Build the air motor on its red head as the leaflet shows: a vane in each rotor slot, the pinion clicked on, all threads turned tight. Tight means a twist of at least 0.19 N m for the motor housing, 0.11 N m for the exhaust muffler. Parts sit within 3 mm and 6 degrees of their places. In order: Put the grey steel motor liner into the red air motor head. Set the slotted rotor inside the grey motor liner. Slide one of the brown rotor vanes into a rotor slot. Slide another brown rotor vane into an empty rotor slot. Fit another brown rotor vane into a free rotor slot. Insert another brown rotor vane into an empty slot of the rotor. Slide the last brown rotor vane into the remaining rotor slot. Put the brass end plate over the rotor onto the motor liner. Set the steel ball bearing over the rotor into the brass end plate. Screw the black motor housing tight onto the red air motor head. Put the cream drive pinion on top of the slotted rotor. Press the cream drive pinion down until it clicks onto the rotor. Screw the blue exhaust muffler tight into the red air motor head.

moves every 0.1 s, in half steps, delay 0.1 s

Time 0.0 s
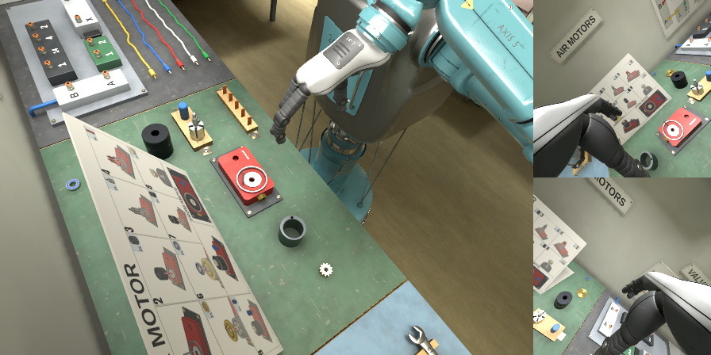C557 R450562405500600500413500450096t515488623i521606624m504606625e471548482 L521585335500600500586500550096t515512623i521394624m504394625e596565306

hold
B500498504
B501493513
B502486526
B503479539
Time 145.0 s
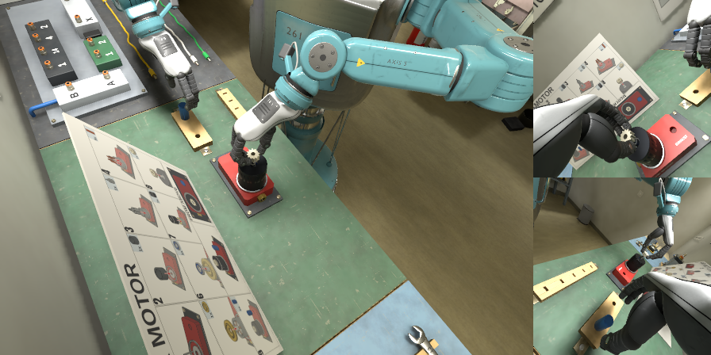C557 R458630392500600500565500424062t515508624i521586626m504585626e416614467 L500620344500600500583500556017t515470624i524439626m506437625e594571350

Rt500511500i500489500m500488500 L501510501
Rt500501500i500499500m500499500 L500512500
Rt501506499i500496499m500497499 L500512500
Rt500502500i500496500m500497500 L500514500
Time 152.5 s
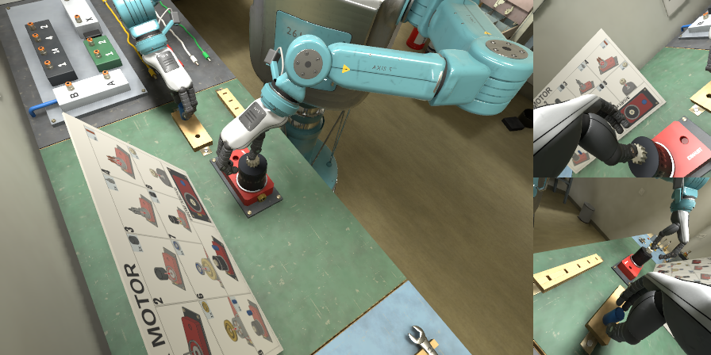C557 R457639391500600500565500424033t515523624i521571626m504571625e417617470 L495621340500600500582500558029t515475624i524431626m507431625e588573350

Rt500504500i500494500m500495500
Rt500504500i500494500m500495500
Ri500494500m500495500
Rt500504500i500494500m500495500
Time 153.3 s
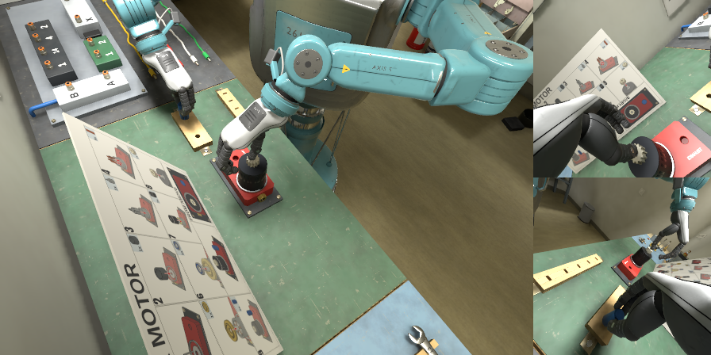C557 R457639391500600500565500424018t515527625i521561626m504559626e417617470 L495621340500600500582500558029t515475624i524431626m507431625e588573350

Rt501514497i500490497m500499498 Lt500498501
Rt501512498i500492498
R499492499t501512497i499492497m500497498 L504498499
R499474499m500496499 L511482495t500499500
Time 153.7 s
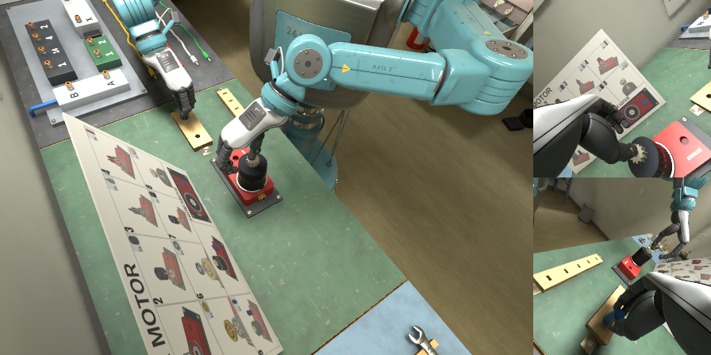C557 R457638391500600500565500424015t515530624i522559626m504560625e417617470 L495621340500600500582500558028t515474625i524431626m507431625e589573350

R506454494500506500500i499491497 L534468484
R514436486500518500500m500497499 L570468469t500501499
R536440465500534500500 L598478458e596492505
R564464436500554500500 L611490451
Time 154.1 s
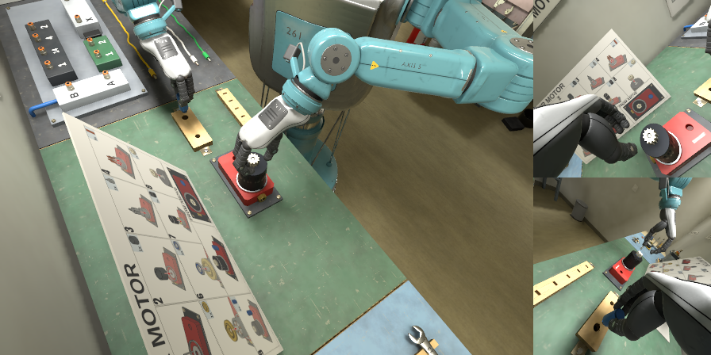C557 R459628389500600500557500418015t515530624i521559626m504559625e416614465 L506616335500600500582500558028t515474625i524431626m507431625e596571350

R585488418500564500500t502512497 L616498450
R591502410500568500500t502513496i499490496m500496498 L617504449
R590510411499568499500t502515496i499489496 L614508449
R588518416497566500500t502516495i499488496 L608510451
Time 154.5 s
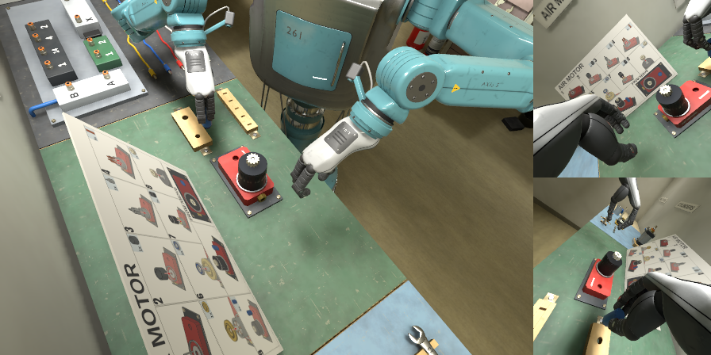C557 R479626370500600501508501400014t515530624i521559625m504559625e430616434 L534615323500600500582500558029t515475624i524431626m507431625e624575355

R574522429499558501500 L590514461e563514528
R552524450499542501500 L564516472e543506522
R529520472499526501500 L536512485
R512510489 L514506495
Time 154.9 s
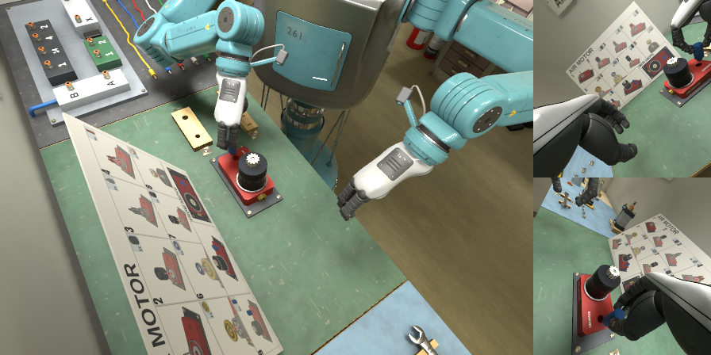C557 R491630358500600500475500403014t515530624i521559626m504559625e444617419 L548618317500600500582500558029t515475624i524431626m507431625e634577360

Rt501510497i499491497m501497499
hold
hold
hold
R500502500500500497500
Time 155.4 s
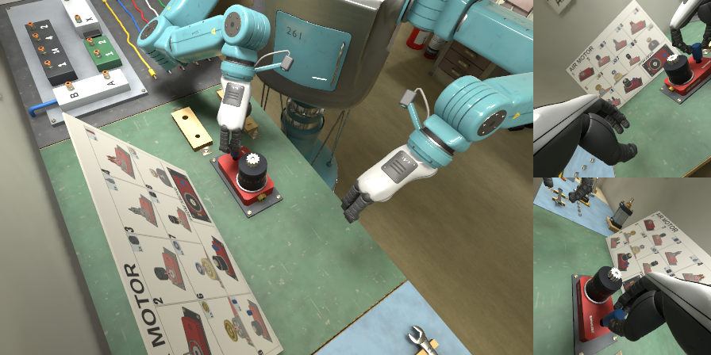C557 R491631358499600500475500403015t515529624i521559626m505559625e445617419 L549619317500600500582500558029t515475624i524431626m507431625e634577360

R500506497503500494500
R500510497503500494500
R501512499
R500512500
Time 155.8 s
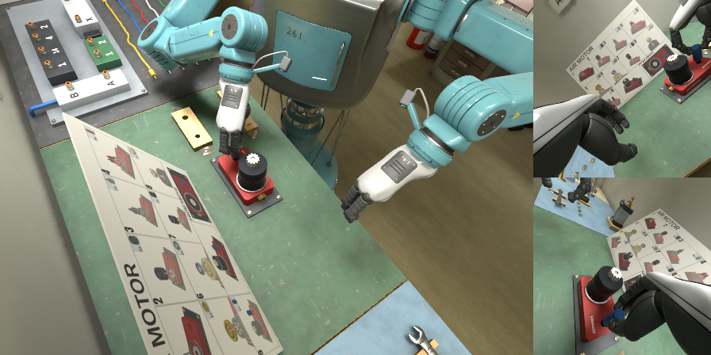C557 R491632358503600501475502403015t515529624i521559626m505559625e445619420 L549619317500600500582500558029t515475624i524431626m507431625e634577360

R500512500
R500512500
R500512500
R500500500t502514496i500490496m500497499
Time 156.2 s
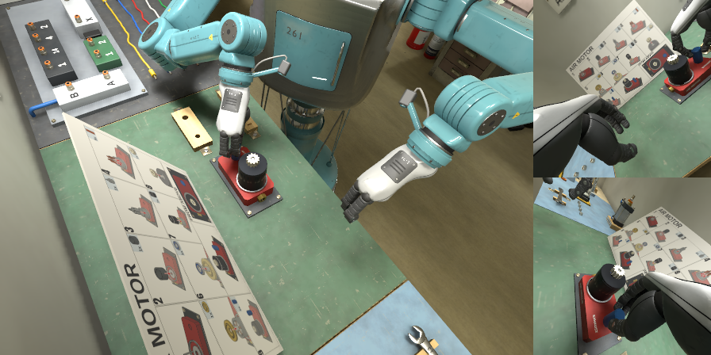C557 R491634358503600501475501403015t515529624i521559626m505559625e445619420 L549618317500600500582500558029t515475624i524431626m507431625e634577360

Ri500490497
hold
hold
hold
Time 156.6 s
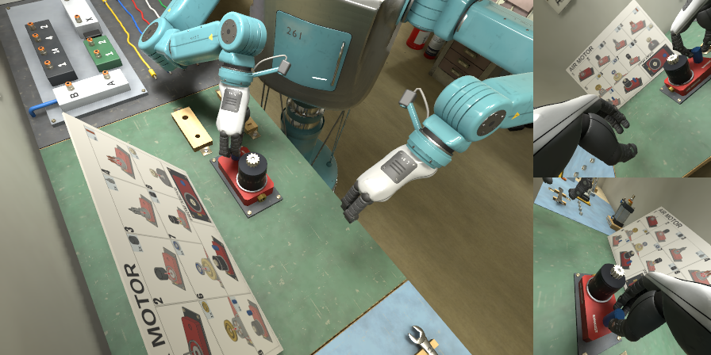C557 R491634358503600501475502403014t515529624i522559626m504559625e445619420 L549619317500600500582500558029t515475624i524431626m507431625e634577360

hold
R500500500500518500500t502512497i499491497m500498499e506494492
R500500500500538500500i499492497e509478480
R500500500501560499500e512454466
R501500499501578499500e507408452
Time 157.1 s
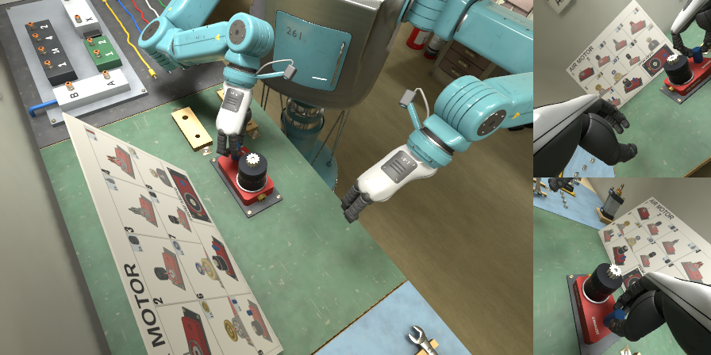C557 R491634358503600501450502413015t515529624i521559626m504560625e446614416 L549619317500600500582500558029t515475624i524431626m507431625e634577360

R501502499500590500500i499491497m500497499e510362444
R497502500500596500500t504513497i499490497m500496499e528352448
R497500500500586500500t505514496i499489496m500495498e539388463
R497500500500564500500t505515496e539432477
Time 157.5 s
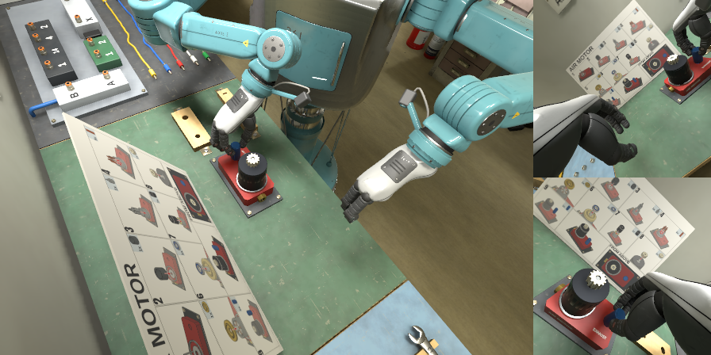C557 R491634357503600499411502455014t514530624i521559626m504560625e449593408 L549618317500600500582500558029t515475624i524431626m507431625e634577360

R497500500500536500500t505516496
R500500500t504513497i499491497m500497499e510488496
Rt504511497i499492497m500498499
hold
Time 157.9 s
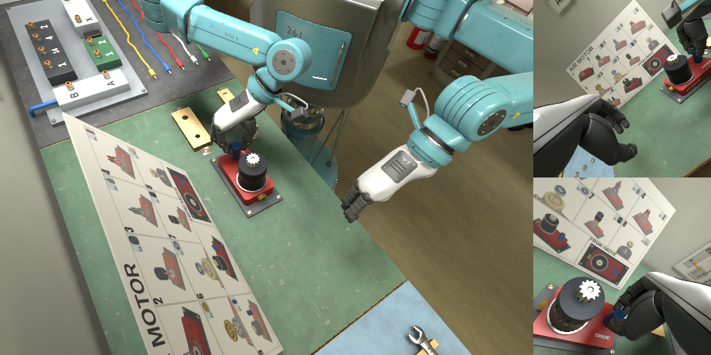C557 R490634357502600498403502477014t515529624i521558626m504559625e454583405 L549619317500600500582500558029t515475624i524431626m507431625e634577360

Rt503510497i500493497
R496500493501498501500t501505499i500496499m500499500
R489500483504496504500t499500500i500500501m500501500e506486497
R479498478503496503500t500499500i500502500e500474500
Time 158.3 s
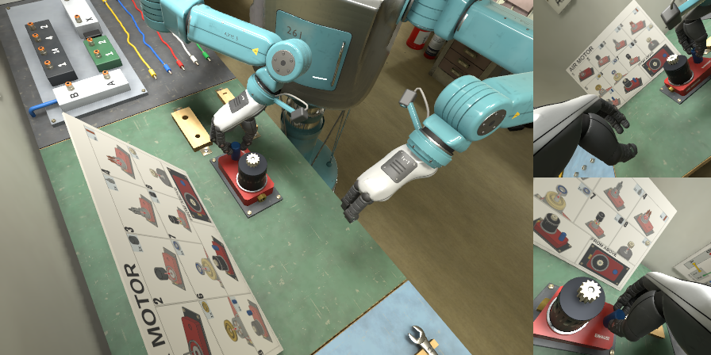C557 R490634356501600500403501475017t514526625i521557625m504559625e455582404 L549618317500600500582500558029t515475624i524431626m507431625e634577360

R468500481500496503500i500504500m500502500e486470508
R462500495499496501500t501502499i500504500m500503500e479468512
R464500509500496500500t499504499i500505500m500504500e474466516
R473502521501494501500t495499499i500512500m500511500e473474518
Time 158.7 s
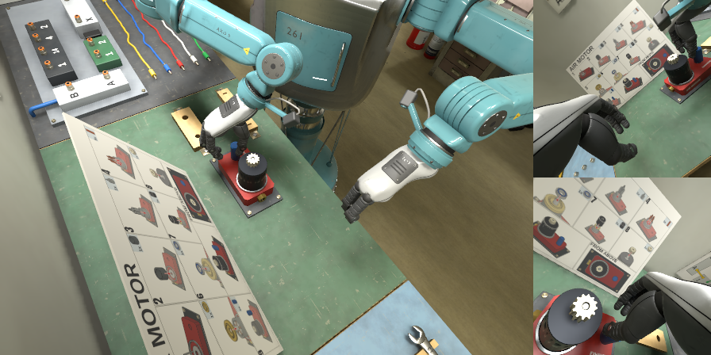C557 R484634354501600499404501472028t523519625i521562626m504562625e452575406 L549619316500600500581500558029t515475624i524431626m507431625e634577360

R484502529501494501500t490495499i500514500m500514501e480478514
R501502530503494500500t487492499e489486508
R515502524503492500500t483489500
R524502516503490500500t480486501
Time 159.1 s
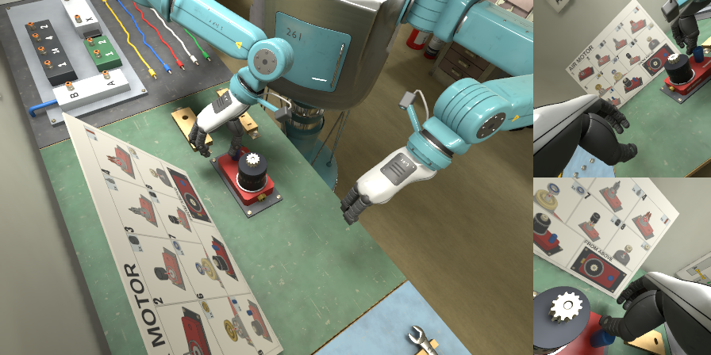C557 R483633356500600498404500471034t531526622i521576626m504576626e450572408 L549619316500600500582500558029t515475624i524431626m507431625e634577360

R528502506503488500500t477481502
R528506506504488502500t475479501
R524506510503490500500t473480500
R504502496500492500500t484494498
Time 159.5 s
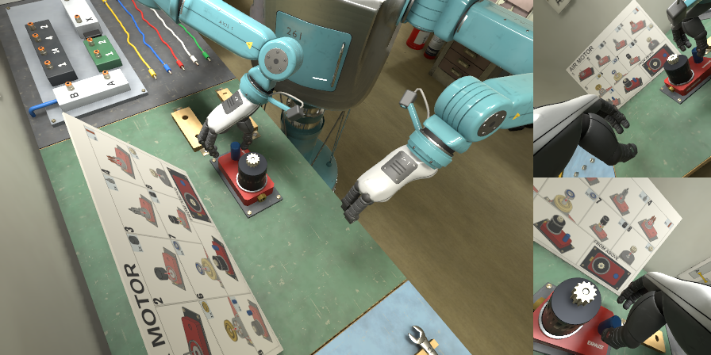C557 R488634357500600500406500466054t508508624i521576626m504576626e453573406 L549618317500600500582500558029t515475624i524431626m507431625e634577360

R489500477500492500500t503506501
R479500473500494500500t510511502
R476500481500494500500t510510501
R473500492t509511501
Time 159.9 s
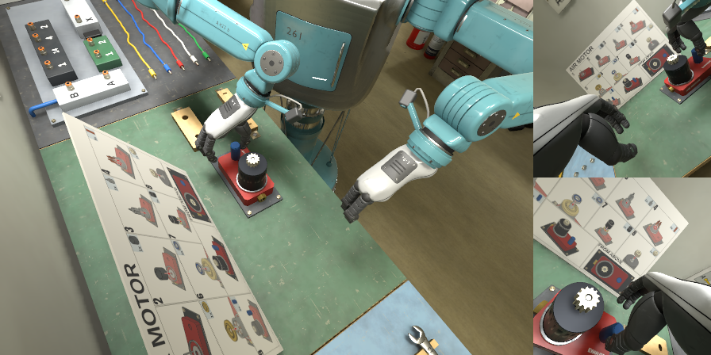C557 R486634353501600500408501461056t511505624i521576626m504576626e452573407 L549618317500600500582500558029t515475624i524431626m507431625e634577360

R469502505499496501500t506515500
R474502516500494500500t501519499
R484502527501494501500t495521499
R495502527t490522498e489492508
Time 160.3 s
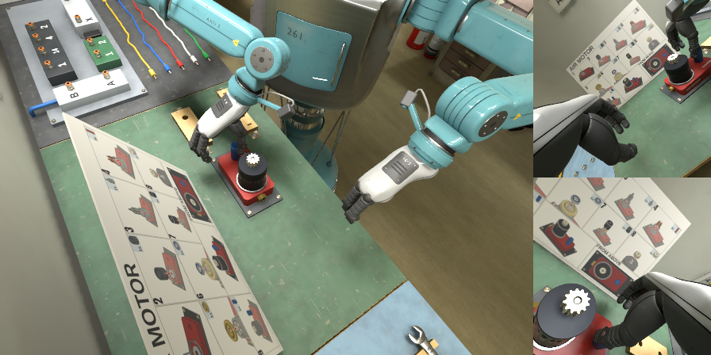C557 R483634355501600500409501458053t530509624i521576626m504576626e448573409 L549619316500600500581500558029t515475624i524431626m507431625e634577360

R505502523500496503500t486521498e501490501
R512502513501492501500t480519498
R514502503501492501500t480516498
R511502500501494501500t480514497
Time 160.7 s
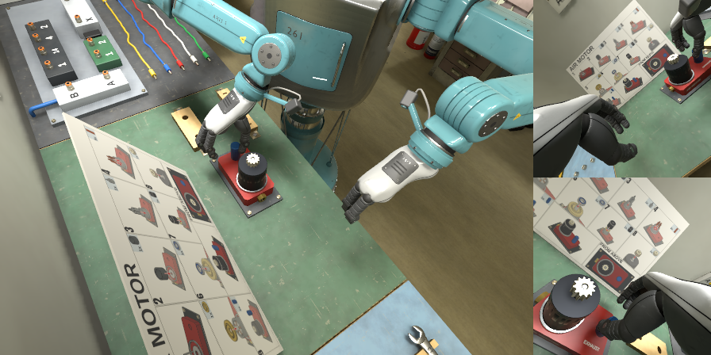C557 R487634356501600499411501455042t527519624i521576626m504576626e449572408 L549619316500600500582500558029t515475624i524431626m507431625e634577360

R508502506501494501500t482512497
R497502497501494501500t484511497
R486502477500494503500t488509497
R477500470499494501500t494508498
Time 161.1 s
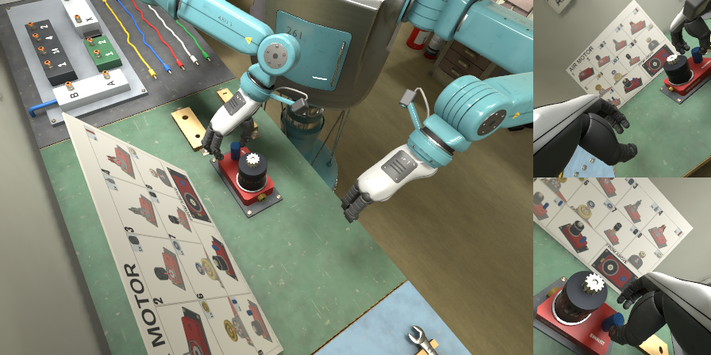C557 R489634356501600500412501452041t508520623i521576626m504576626e451572407 L549618317500600500582500558029t515475624i524431626m507431625e634577360

R469500474499496501500t500511498
R464500485499496501500t505516499
R462502498499496501500t508522499
R466502508499496501500t509528498
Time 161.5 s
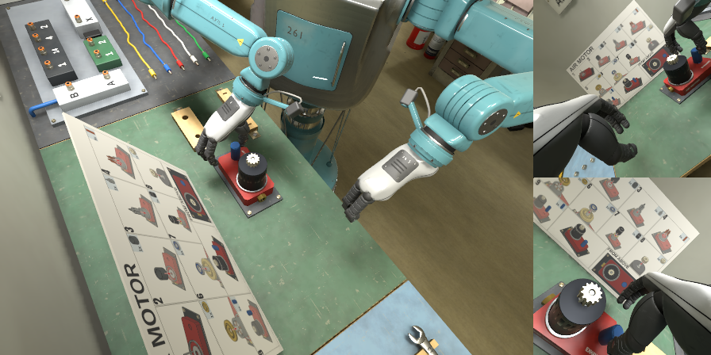C557 R486634353501600501415501448057t504504623i521576626m504576626e450572408 L549618317500600500582500558029t515475624i524431626m507431625e634577360

R473502515499496501500t510532498
R494502514499496501500t514529497
R517500517500496500500t506500501
R527498508500496500500t501487503
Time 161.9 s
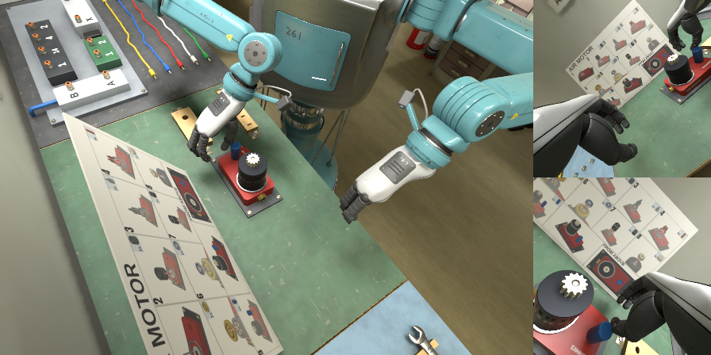C557 R483634356500600500416500445027t515534621i521576626m504576626e445572411 L549619317500600500582500558029t515475624i524431626m507431625e634577360

R527500496500494500500t500483503e520494489
R527502493500494500500t501484502
R525502501500494500500t505486502
R510502490500496500500t505493501
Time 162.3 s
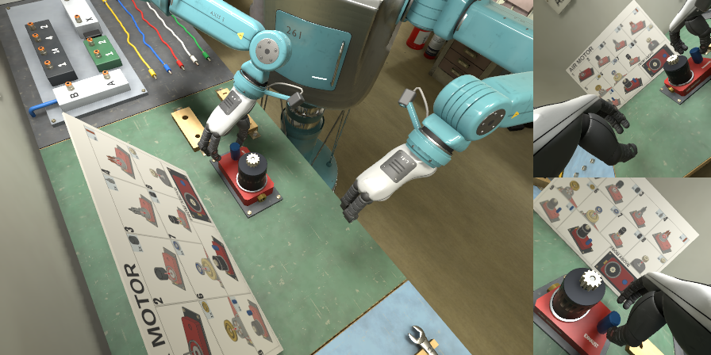C557 R488634356500600500419500442045t513516624i521576626m504576626e448571409 L549618317500600500582500558029t515475624i524431626m507431625e634577360

R496500476500496500500t501500500
R488500470500496500500t500504500
R482500476500494500500
R473500487t499507499
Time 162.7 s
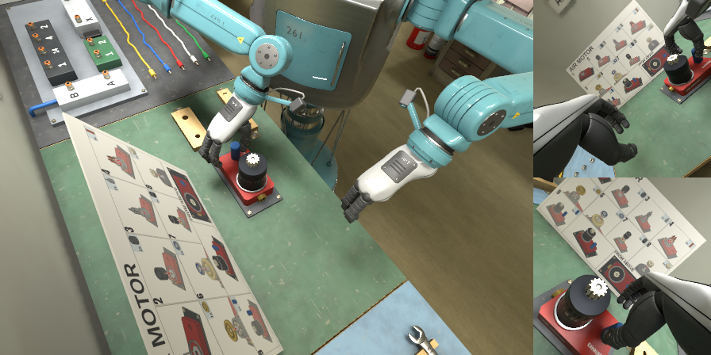C557 R488634352500600500421500439050t516511625i521576626m504576626e449572409 L549619317500600500581500558029t515475624i524431626m507431625e634577360

R468500498500496500500t498510499
R470502512500494500500t495511499
R477502528t491510499
R492502535501494501500t488505499
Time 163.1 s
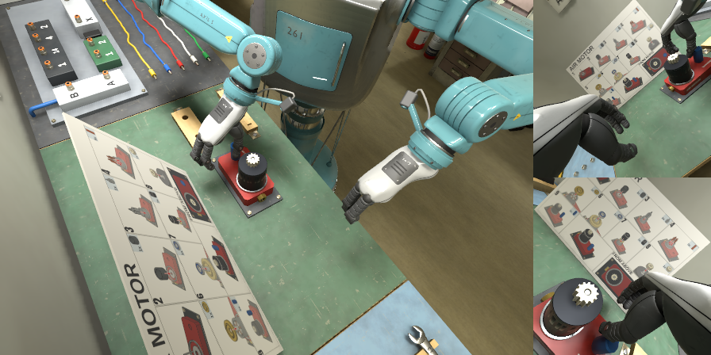C557 R483634351501600500423500437040t526522624i521576626m504576626e445572411 L549619316500600500581500558029t515475624i524431626m507431625e634577360

R513504534501492501500t486497500
R531504518500492500500t490491501e509494495
R537504501500492500500t495488501
R530502496500494500500t499489501
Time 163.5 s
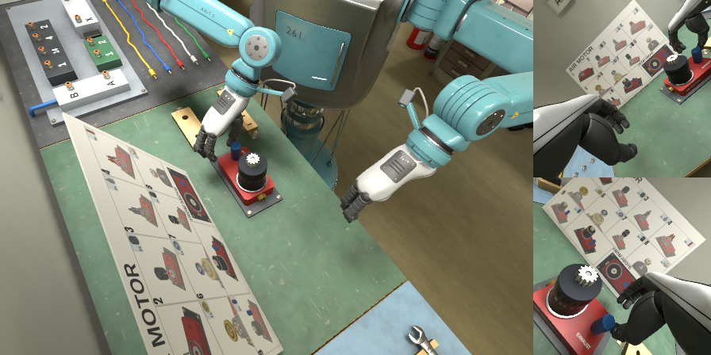C557 R486635356500600500426500433038t506523623i521576626m504576626e444571411 L549619317500600500582500558029t515475624i524431626m507431625e634577360

R521500502500494500500t504491501
R515498507500486500500t507495501
R517498512500472500500t506500501
R513500510500454500500t505502501
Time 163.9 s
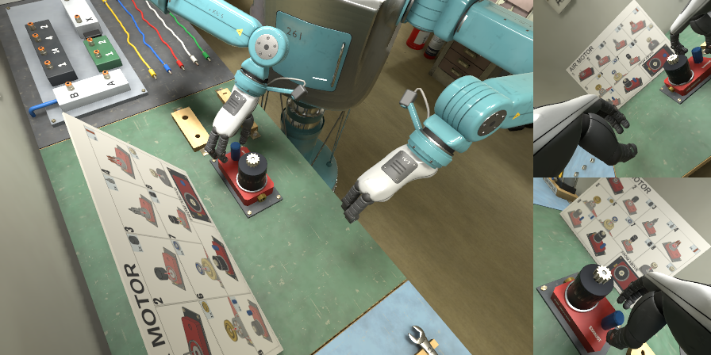C557 R490634357500600500432500427047t511514624i521576626m504576626e445571411 L549619317500600500582500558029t515475624i524431626m507431625e634577360

R506500506500438500500t503503500
R501500501500440500500
R500500500500452500500
R500500500501470499500
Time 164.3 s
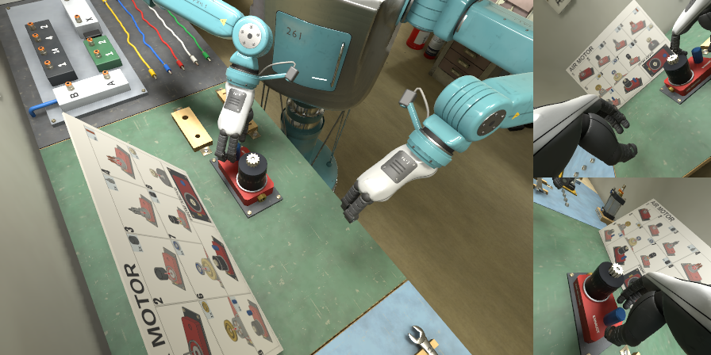C557 R491634358499600500470500405044t515517624i521576626m504576626e436572417 L549619317500600500582500558029t515475624i524431626m507431625e634577360

hold
hold
hold
hold
R500498500497516500500
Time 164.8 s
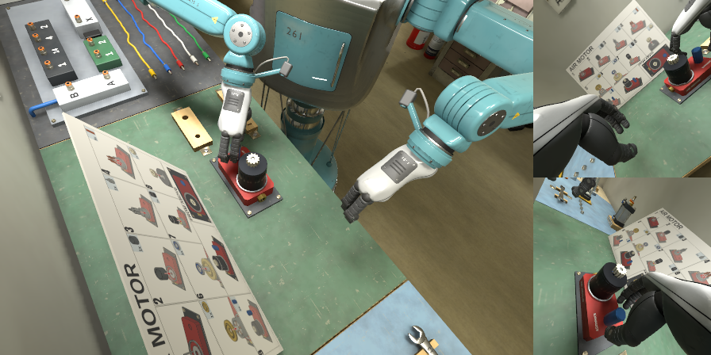C557 R491634358500600501475501403044t515518624i521576626m504576626e435572419 L549619317500600500582500558029t515475624i524431626m507431625e634577360

R499496499497534500500
R500496500500552500500
R499498499500564500500
R501500499500558500500
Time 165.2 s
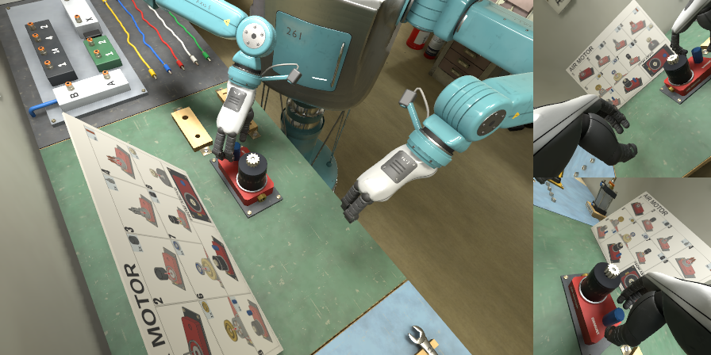C557 R491634358500600500443500418044t515518624i521576626m504576626e442573413 L549619317500600500582500558029t515475624i524431626m507431625e634577360

R499500496500544500500e536498477
R488500479501524501500
R480502461
R478504463
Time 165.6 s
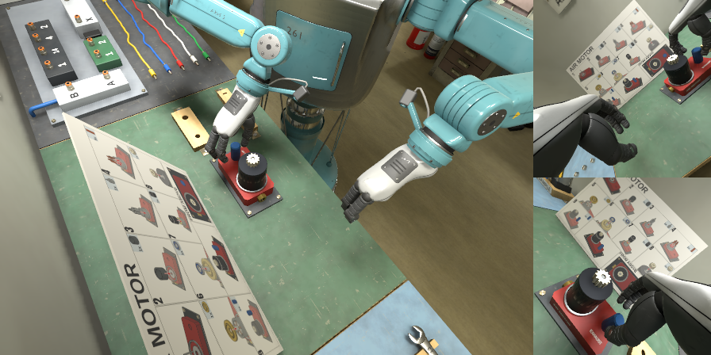C557 R489634355500600500427500432044t515517624i521576626m504576626e446572410 L549618317500600500582500558029t515475624i524431626m507431625e634577360

R475500474
R471500489t499507500
R467502504t497509500
R473502518499500501500t493510500
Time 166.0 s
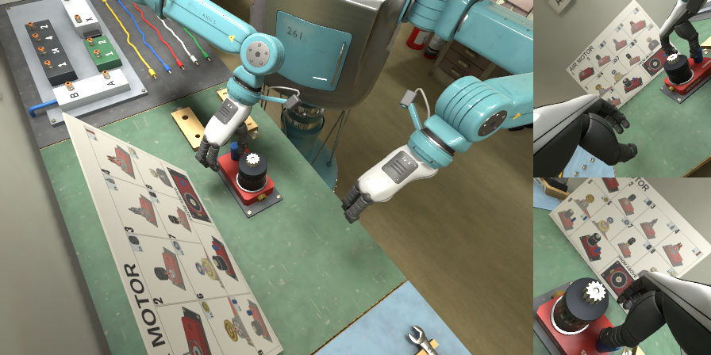C557 R486634350500600500427500432050t522511625i521576626m504576626e446573410 L549619316500600500581500558029t515475624i524431626m507431625e634577360

R481502526t489509499
R497504531t485504499
R512504530t485496500
R528504518t490490501e510496493
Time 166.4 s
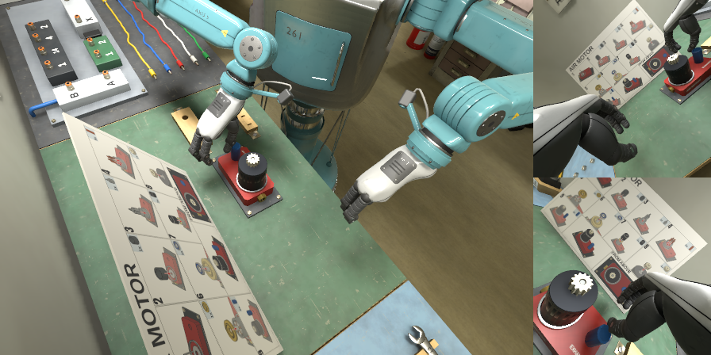C557 R483634355500600499426499433031t513530622i521576626m504576626e442573413 L548619317500600500582500558029t515475624i524431626m507431625e634577360

R534504504t495487501e519496488
R528502501t500488501e517498489
R520500503t505490502
R509500489t508494501
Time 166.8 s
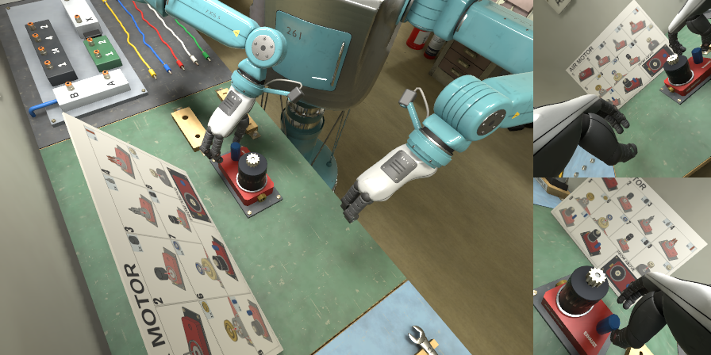C557 R488634356500600499427499432046t508516624i521576626m504576626e445573410 L549618317500600500582500558029t515475624i524431626m507431625e634577360

R498500472t507500501
R488500470t505503500
R481500477t505507500
R472502488t503511500
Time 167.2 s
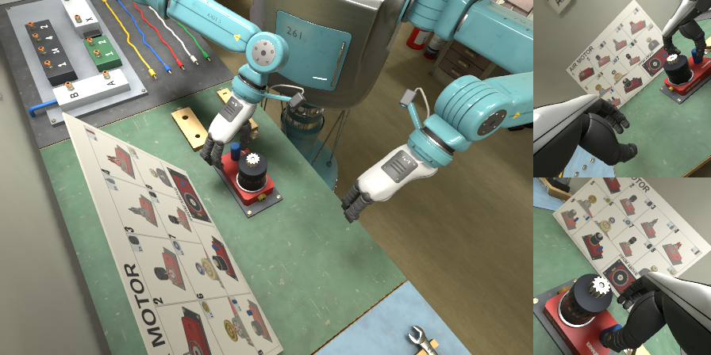C557 R487634351500600500427500432054t516508625i521576626m504576626e446573410 L549619317500600500581500558029t515475624i524431626m507431625e634577360

R467502501t500514499
R471502516t496514499
R480502528t492512499
R497502531
